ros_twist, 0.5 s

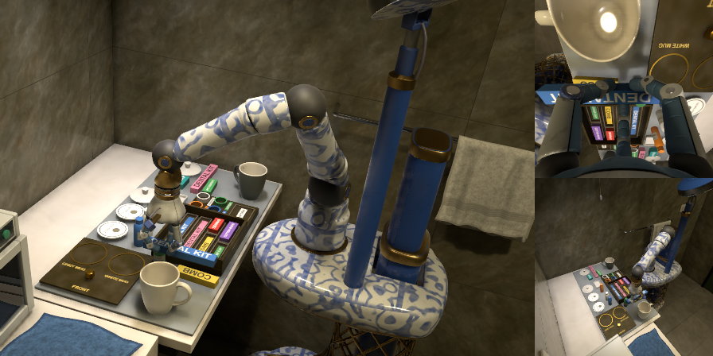R 405 263 947, 1 1 -100, 87 -49 0, 30, tips 0 -22 145, 18 7 144, -24 14 146. Base. Camera -69 1313 1798, 19 -85 -48, -95 -28 11

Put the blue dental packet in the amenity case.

twist: {linear: {x: 0.022, y: -0.103, z: 0.066}, angular: {x: -0.14, y: -0.02, z: 1.05}}
gripper: {position: 0.016}
thumb: {thumb_x: 0.000, thumb_y: 0.000, thumb_z: 0.000}
index: {index_x: 0.000, index_y: 0.005, index_z: 0.000}
middle: {middle_x: 0.000, middle_y: 0.000, middle_z: 0.000}
cmd_vel: {linear: {x: 0.000, y: 0.000}, angular: {z: 0.000}}
